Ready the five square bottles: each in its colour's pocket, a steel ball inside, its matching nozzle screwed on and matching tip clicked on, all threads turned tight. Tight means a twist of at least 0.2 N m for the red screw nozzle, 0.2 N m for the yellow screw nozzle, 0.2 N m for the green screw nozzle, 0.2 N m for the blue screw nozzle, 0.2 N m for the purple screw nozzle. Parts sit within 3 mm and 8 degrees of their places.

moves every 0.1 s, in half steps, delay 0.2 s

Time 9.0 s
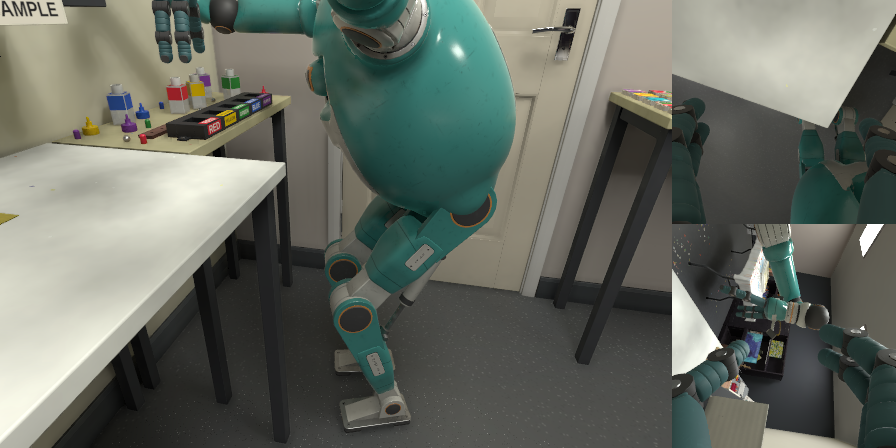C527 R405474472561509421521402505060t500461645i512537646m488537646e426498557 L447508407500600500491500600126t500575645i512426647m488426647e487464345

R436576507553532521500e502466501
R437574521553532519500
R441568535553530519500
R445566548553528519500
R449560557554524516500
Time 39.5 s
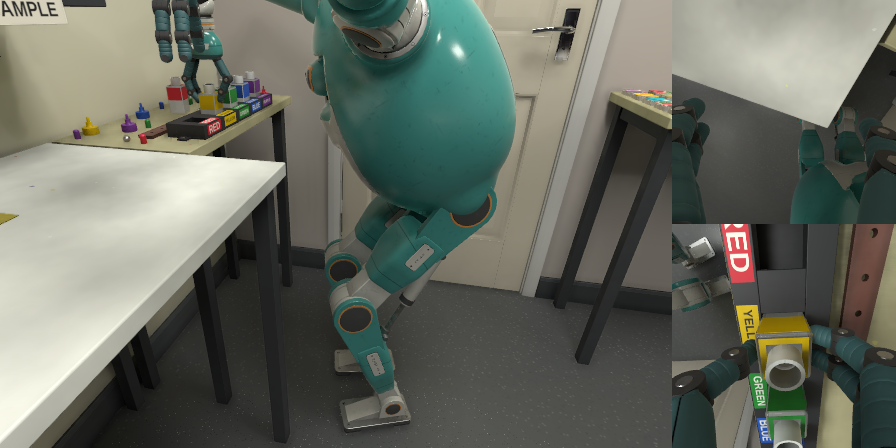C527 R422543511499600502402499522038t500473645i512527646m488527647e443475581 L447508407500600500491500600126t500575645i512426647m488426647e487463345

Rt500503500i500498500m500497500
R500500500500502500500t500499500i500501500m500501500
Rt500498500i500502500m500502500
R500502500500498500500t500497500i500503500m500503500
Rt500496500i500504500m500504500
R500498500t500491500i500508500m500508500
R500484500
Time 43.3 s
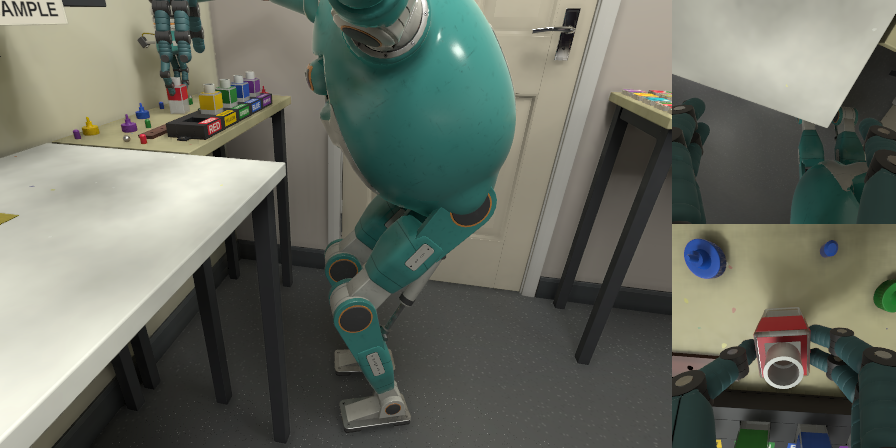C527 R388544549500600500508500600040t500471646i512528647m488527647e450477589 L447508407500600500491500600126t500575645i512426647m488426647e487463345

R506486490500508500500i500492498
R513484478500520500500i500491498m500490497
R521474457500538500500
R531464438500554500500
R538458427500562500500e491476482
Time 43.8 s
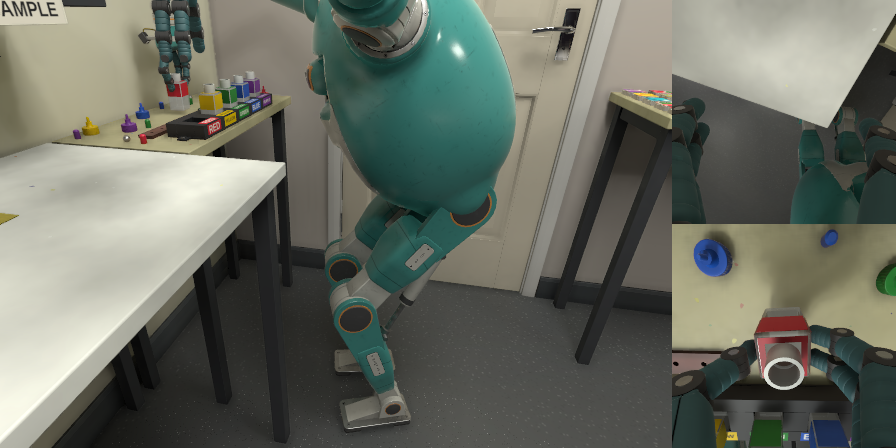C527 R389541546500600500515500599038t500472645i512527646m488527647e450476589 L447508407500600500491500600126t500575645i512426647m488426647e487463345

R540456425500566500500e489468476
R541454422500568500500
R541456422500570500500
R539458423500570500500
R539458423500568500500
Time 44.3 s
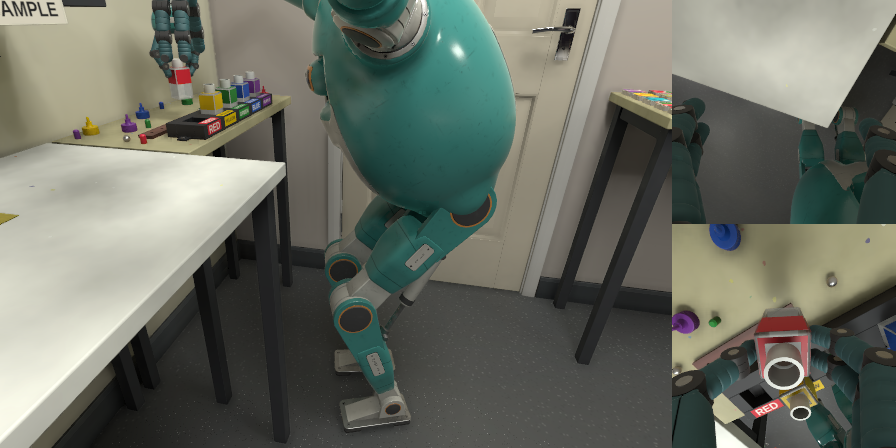C527 R400529524500600500572500570038t500472645i512527646m488527647e447469584 L447508407500600500491500600126t500575645i512426647m488426647e487463345

R539466423500568500500
R541478422500568500500
R540496425498568501500e482472451
R536516428499564502500
R530542444500550500500
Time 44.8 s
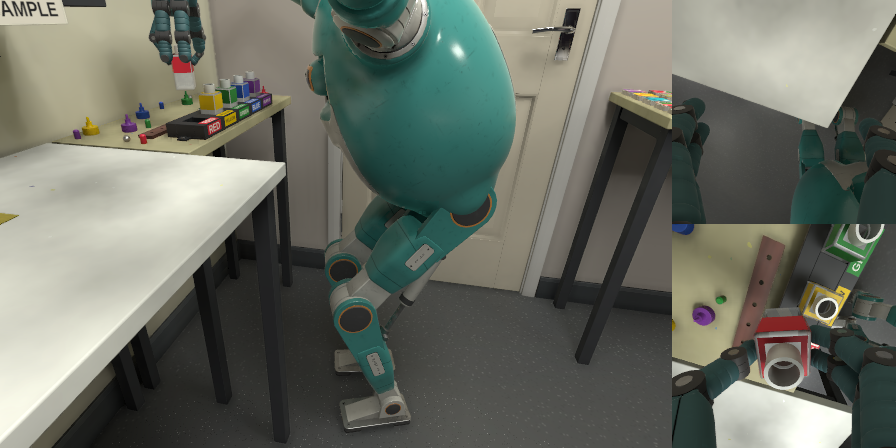C527 R410521505500600501598500519038t500472645i512527646m488527647e441462572 L447508407500600500491500600126t500575645i512426647m488426647e487463345

R519560462500536500500
R509556481498520501500
R502538493
R500518500
hold
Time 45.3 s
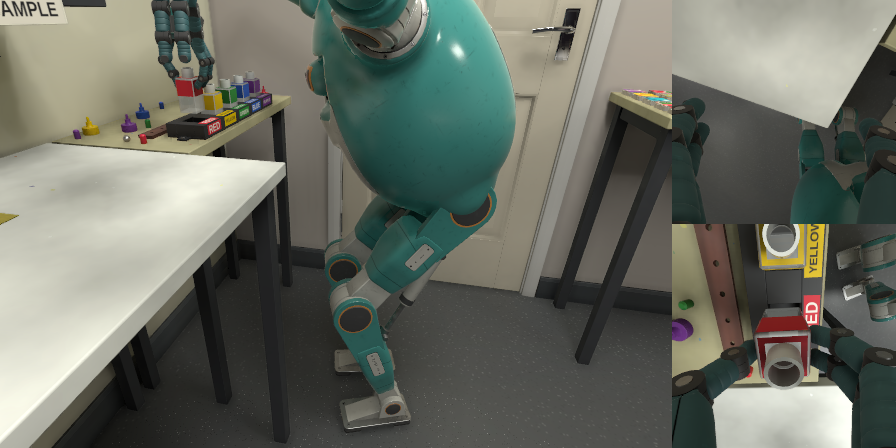C527 R417532491500600500597500478038t500472645i512527646m488527647e436462562 L447508407500600500491500600126t500575645i512426647m488426647e487463345

hold
R500500500
hold
R500504500
R502508499499500498500
R502514499
R502518499
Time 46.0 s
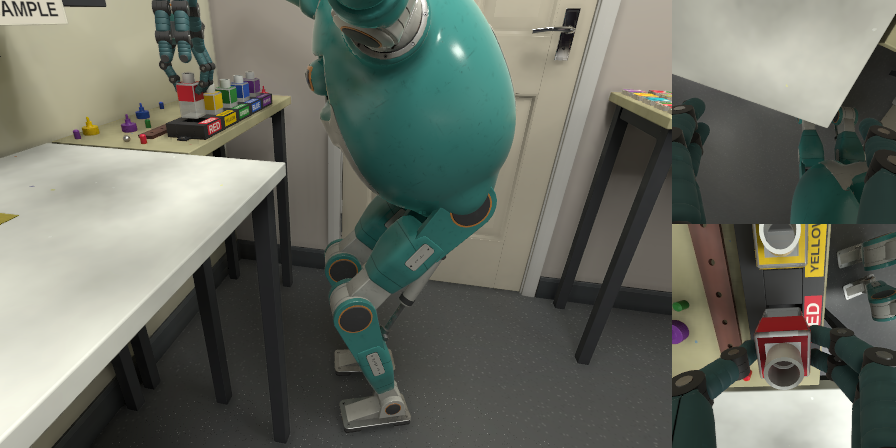C527 R417534491500600500597500478038t500472645i512527646m488527647e435463563 L447508407500600500491500600126t500575645i512426647m488426647e487463345

R500524500
R500528500
R500528500
R500524500
R502516499
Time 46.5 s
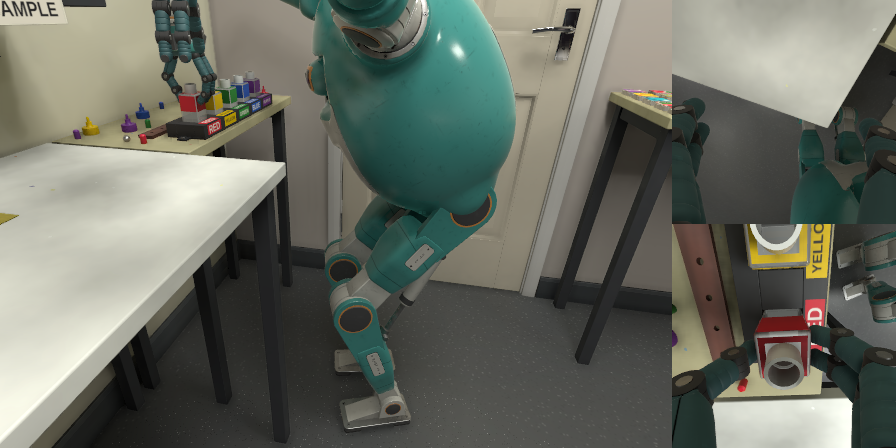C527 R417541491500600500597500478038t500472645i512527646m488527647e434466562 L447508407500600500491500600126t500575645i512426647m488426647e487463345

R500506500
hold
hold
R500502500500502500500t500506498i500496499m500495499
Rt500499500i500499500m500499500
Rt500499500i500502500m500501500
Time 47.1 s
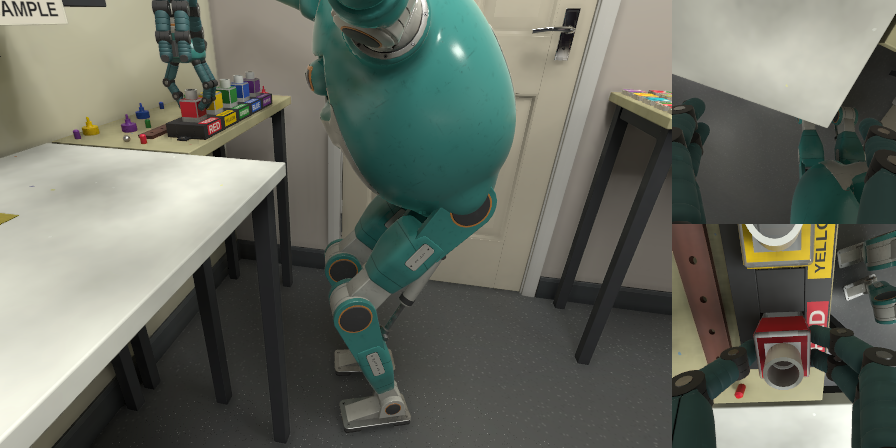C527 R417543491500600500597500478038t500472645i512526646m488526646e433468562 L447508407500600500491500600126t500575645i512426647m488426647e487463345

Rt500498500i500503500m500503500
Rt500497500i500504500m500504500
R500498500t500495500i500505500m500506500
R500488500e504488501
R500476500t500498500i500503500e507484502
R500458500e509482502
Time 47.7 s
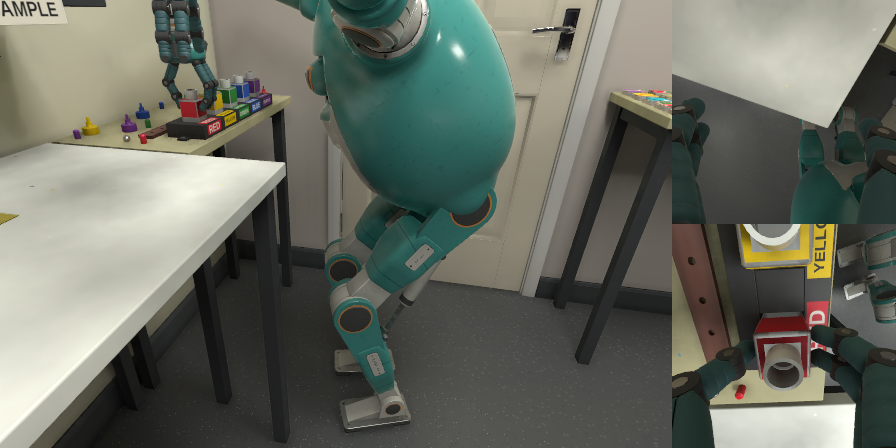C527 R417543491500600500597499477047t500467645i512531647m488531647e433468562 L447508407500600500491500600126t500575645i512426647m488426647e487463345

R500444500e511478503
R498446501e511478503
R497456505e512480505
R493474521500508500500
R486488539500518500500
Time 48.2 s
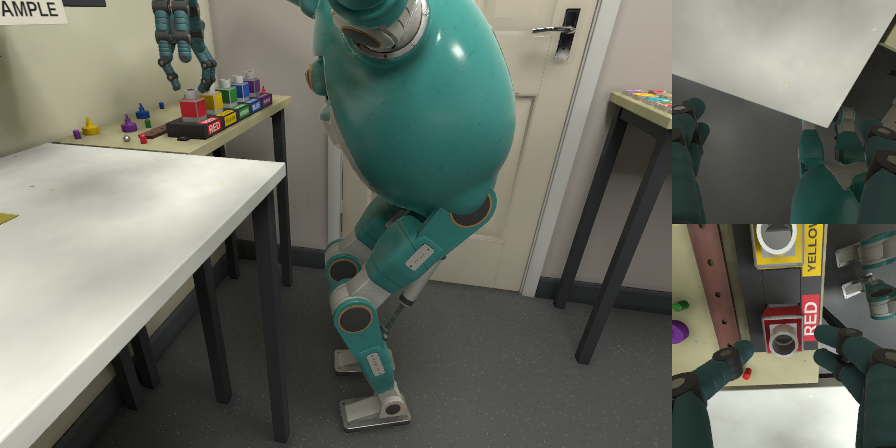C527 R417532491500600499597500477051t500465645i512533646m488534647e436462563 L447508407500600500491500600126t500575645i512426647m488426647e487463345

R477498566500528500500
R468500588501538502500
R467500598501542502500
R465500601501544502500
R463500601500544500500e541510553
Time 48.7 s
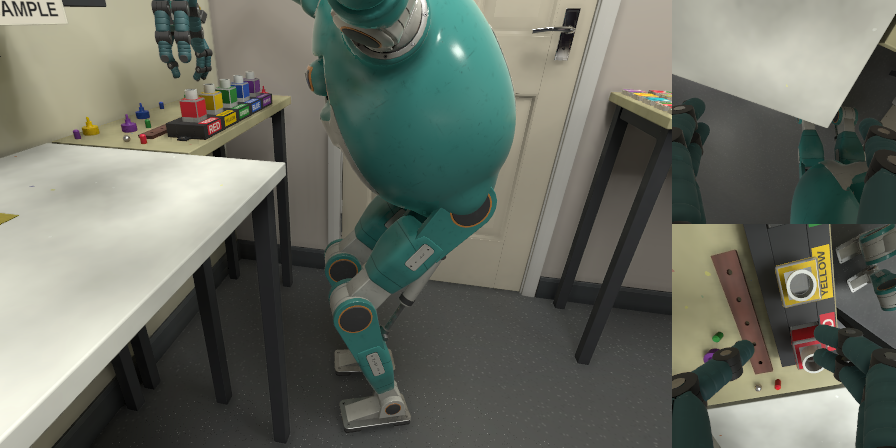C527 R413528503500600499592500461051t500465645i512533646m488534647e442462574 L447508406500600500491500600126t500575645i512426647m488426647e487463345

R463500601500544500500e542506547
R465500601501544502500
R465500601502542501500
R463500601502542501500
R463500599501544502500
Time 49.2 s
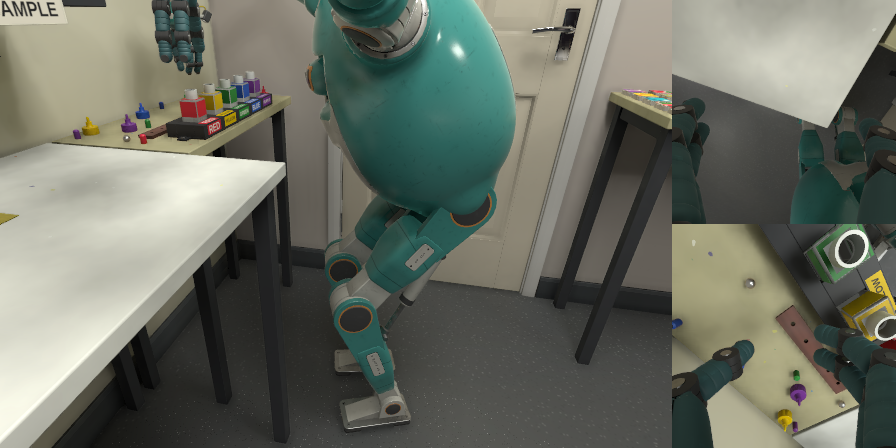C527 R403528531499600499568500427051t500465645i512533646m488534647e454465589 L447508407500600500491500600126t500575645i512426647m488426647e487463345

R463500601501544502500
R463500601501544502500
R463500599501544502500
R463500599501544502500e507502504
R465502599499542502500
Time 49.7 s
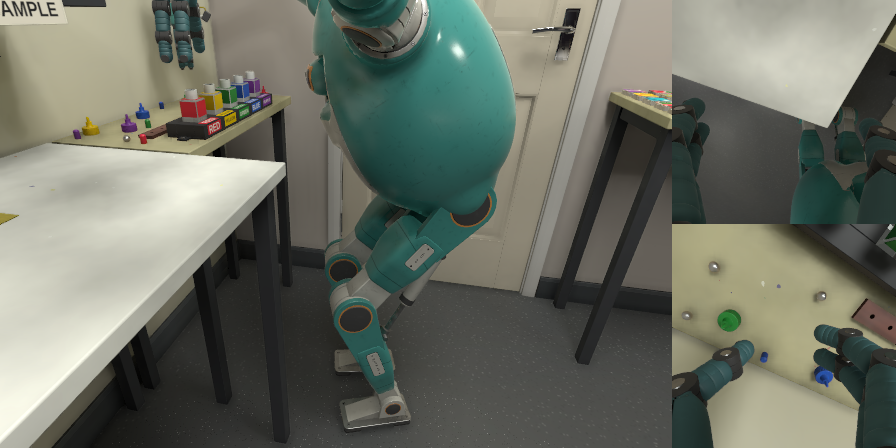C527 R393528562498600500529501404051t500465645i512533646m488534647e460469595 L447508407500600500491500600126t500575645i512426647m488426647e487463345

R465508599499542502500
R467532592501540502500
R470558579501534502500
R479582553501524502500
R489592530501512502500
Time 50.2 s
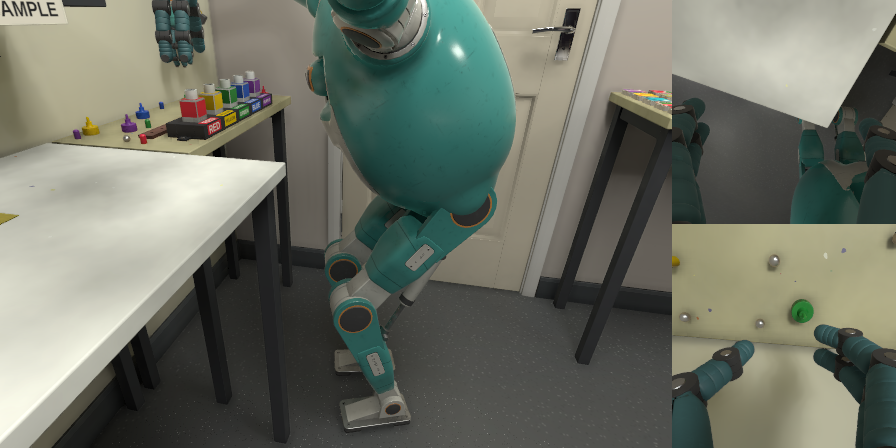C527 R384530587497600500491499400051t500465645i512533646m488534647e459472595 L447508407500600500491500600126t500575645i512426647m488426647e487464345

R495574512
R499546502500502500500e493506496
R499520498e495498495
hold
hold
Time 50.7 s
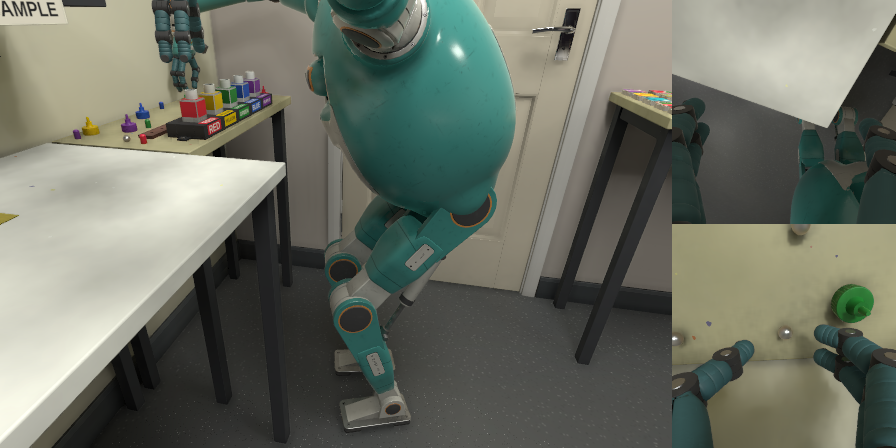C527 R380551598496600500476499403051t500465645i512533646m488534647e455478594 L447508407500600500491500600126t500575645i512426647m488426647e487463345

hold
R502514499t500504500i500496500m500496500
R502530501t500511500i500489500m500489500
R501534502t500509498i500494499m500493499
R500526500t500502500i500498500m500498500
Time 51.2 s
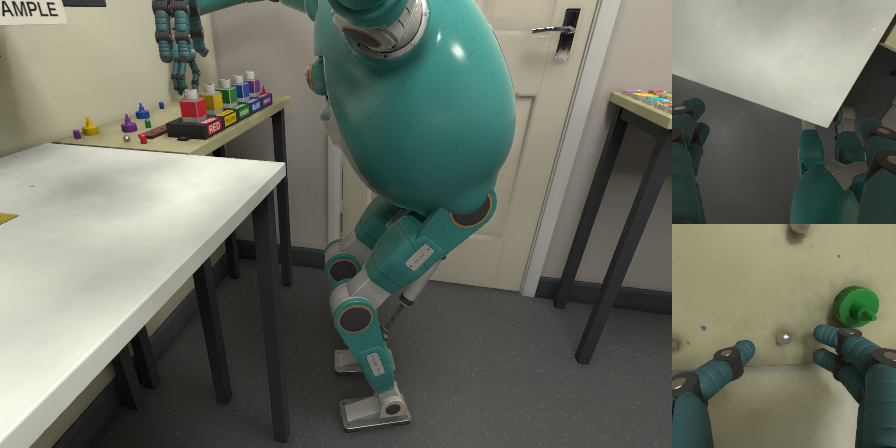C527 R380554598496600500476499403047t500467646i512532647m488532647e455478594 L447508407500600500491500600126t500575645i512426647m488426647e487463345

R500514500t500502500i500498500m500498500
Rt500514496i500489498m500488497
Rt500527489i500479494m500479493
Rt500530485i500475491m500475491
Rt500494505i500503503m500503503
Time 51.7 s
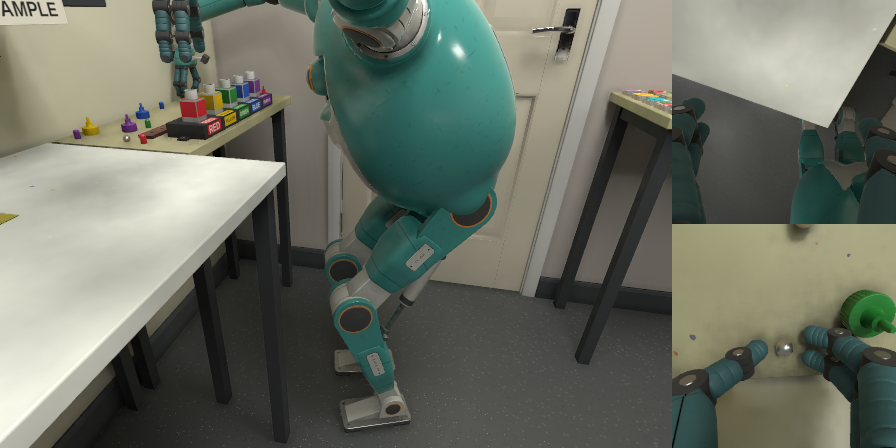C527 R380558598496600500476499403029t500477644i512524646m488523646e454480594 L447508406500600500491500600126t500575645i512426647m488426647e487463345

R501498498t500488507
R502496499t500492505i500506503m500503502
R500498500t500504499i500498500m500497499
Rm500495499
Ri500496499m500496499
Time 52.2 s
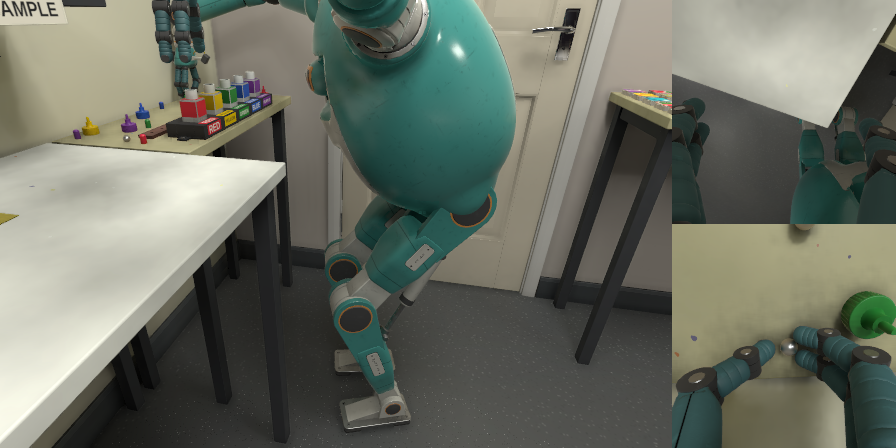C527 R381558598496600500476499403016t500484644i512516646m488517646e455480594 L447508407500600500491500600126t500575645i512426647m488426647e487463345

Rt500503499i500496499m500497499
Rt500503500
Rm500498500
Rt500501500i500499500m500500501
Rm500499501
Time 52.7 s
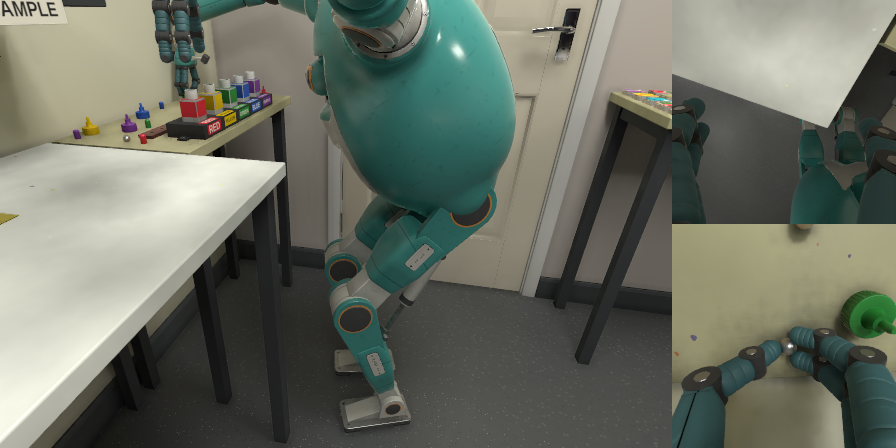C527 R381558598496600500476499403007t500489643i512513645m488512644e454480594 L447508407500600500491500600126t500575645i512426647m488426647e487463345

R500494500t500502500i500498500
R502488499
R510486491502494499500m500498499
R522482482502488499500t500503499i500497499m500497499
R540470466500478500500i500496499
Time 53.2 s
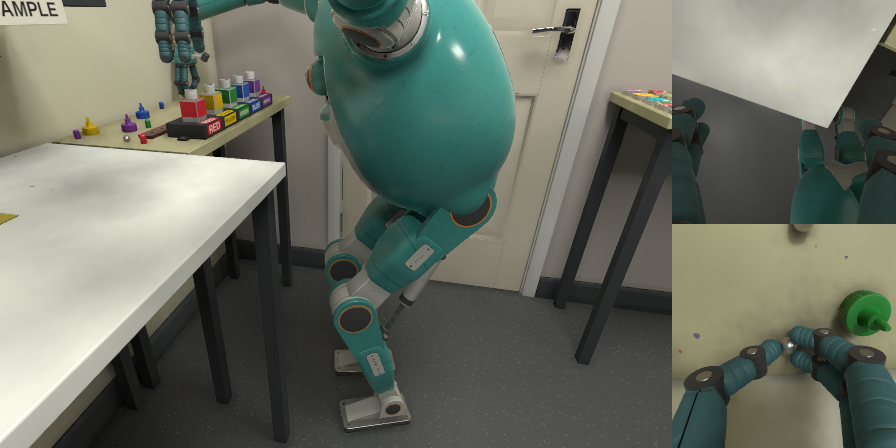C527 R381556597496600500476499403007t500489644i512513646m488513646e455479594 L447508407500600500491500600126t500575645i512426647m488426647e487463345

R559458451499468498500
R569452442501462498500
R572450439501460498500t500505498m500497499
R574450436501458498500i500496499
R574450436499458498500t500506498i500495499m500496499
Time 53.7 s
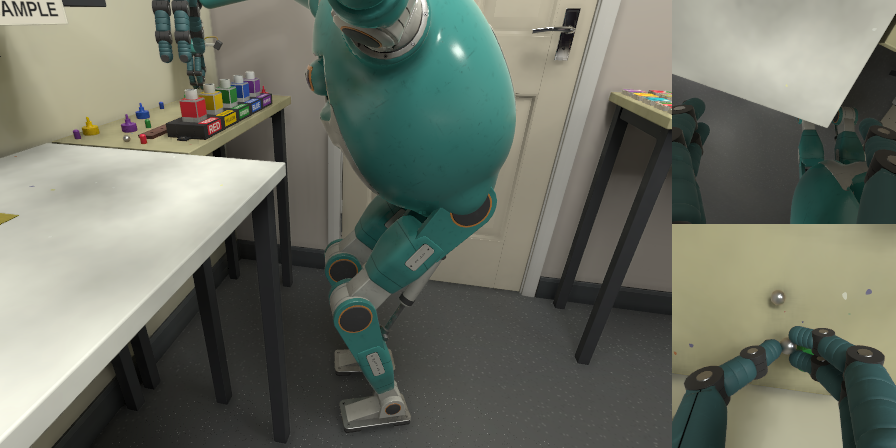C527 R395546585497600501503501400006t500489644i512512646m488512645e467475601 L447508407500600500491500600126t500575645i512426647m488426647e487463345

R574450436499458496500
R574452436499460496500i500494498
R576462436501460496500t500506498m500496499
R574474438501458496500
R567486442499462496500i500494498m500495499
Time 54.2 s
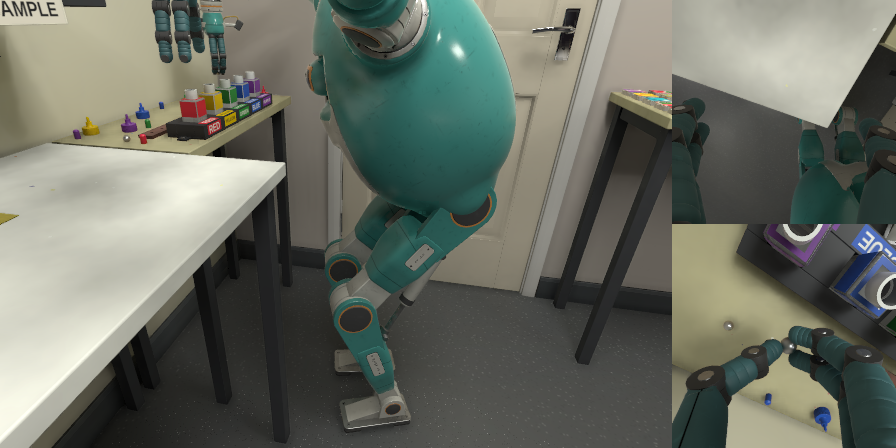C527 R415532567498600501542502409005t500490644i512512646m488511646e479473605 L447508407500600500491500600126t500575645i512426647m488426647e487463345

R559496451499468496500
R540502466499478496500
R521502480498488499500t500507497i500493498
R508504492
R502506499499498498500
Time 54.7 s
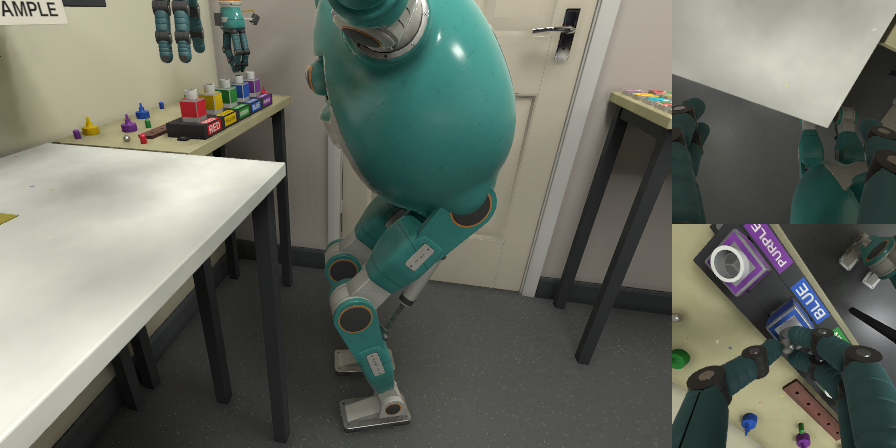C527 R431530554499600501566501425004t500490645i512512646m488511646e483473607 L447508407500600500491500600126t500575645i512426647m488426647e487463345

R500506500
hold
hold
hold
R497502503
R495502504
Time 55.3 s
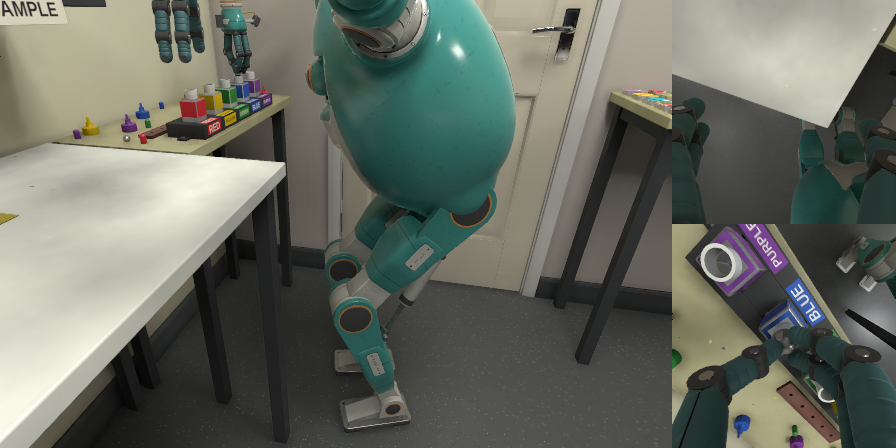C527 R431531554500600500567500426004t500490645i512511646m488511646e483473607 L447508407500600500491500600126t500575645i512426647m488426647e487463345

hold
hold
hold
R500500500500502500500t500504498i500497499m500498499
Rt500499500i500499500m500499500
Rt500498500i500501500m500502500
